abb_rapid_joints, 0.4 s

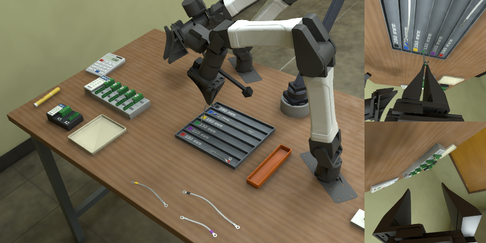R joints -14 -39 158 -5 69 11, 358 -304 114, 92 14 -37, -2 95 31, 75. L joints 51 13 91 54 89 -4, 304 1 119, 23 -30 -92, 82 57 2, 5. Camera 610 959 878, -17 -75 -64, -96 28 -8
T_ROB_R: MoveAbsJ [-14.3,-39.4,158.0,-5.3,68.5,10.5], vmax, fine, tool0;
T_ROB_R: g_MoveTo 75.0;
T_ROB_L: MoveAbsJ [51.1,13.3,90.6,53.6,89.4,-4.4], vmax, fine, tool0;
T_ROB_L: g_MoveTo 5.1;

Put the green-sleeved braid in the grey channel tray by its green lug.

T_ROB_L: MoveAbsJ [49.4,1.7,112.4,39.5,88.3,-5.7], vmax, fine, tool0;
T_ROB_L: g_MoveTo 0.0;
